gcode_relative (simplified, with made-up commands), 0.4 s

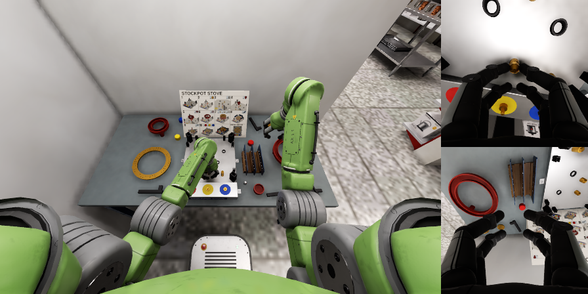R 528 -230 320, 28 -2 -96, 7 100 0, 30, tips 18 -23 146, 18 23 147, -18 23 147, -18 -23 147. L 456 61 58, 0 0 -100, 22 -98 0, 13, tips 18 14 147, 18 -15 147, -18 -11 146, -18 11 146. Base. Head 0 55. Camera 105 0 820, 57 0 -82, 0 -100 0

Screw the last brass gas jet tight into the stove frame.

T1 G91 G1 X0.0 Y0.0 Z0.0 A0.0 B0.0 C0.0 S30.0
T2 G91 G1 X-1.4 Y9.4 Z-0.1 A0.3 B-0.3 C-30.2 S0.0
T2 M100 (thumb) 0.0 -9.3 -5.1
T2 M100 (index) 0.0 14.4 -6.7
T2 M100 (middle) 0.0 13.4 -6.6
T2 M100 (ring) 0.0 -12.6 -6.6
